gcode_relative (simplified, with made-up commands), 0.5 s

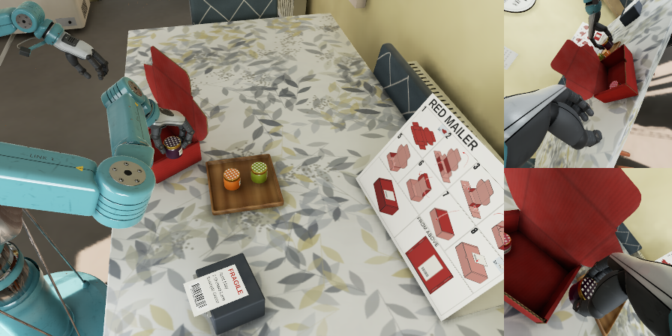R 512 -120 125, -6 0 -100, 100 -2 -6, 38, tips 15 21 124, 22 74 125, 4 74 125. L 473 265 162, 22 0 -98, -63 77 -14, 30, tips 15 -24 124, 21 -69 125, 4 -69 125. Base. Camera 197 -862 831, 43 55 -71, 78 -62 -1

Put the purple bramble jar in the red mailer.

T1 G91 G1 X5.1 Y127.8 Z-3.6 A-0.3 B0.3 C1.4 S22.8
T2 G91 G1 X0.0 Y0.0 Z0.0 A0.0 B0.0 C0.0 S30.5
